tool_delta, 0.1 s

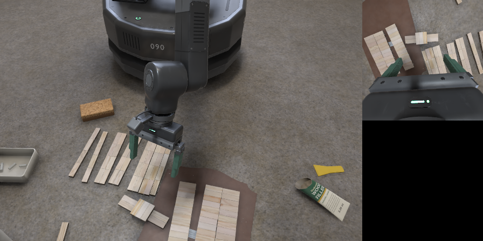R -68 600 409, -14 94 -31, -89 2 46, 110. Camera 732, 0 74 68, 100 0 0

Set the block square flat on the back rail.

R499500499500500500500
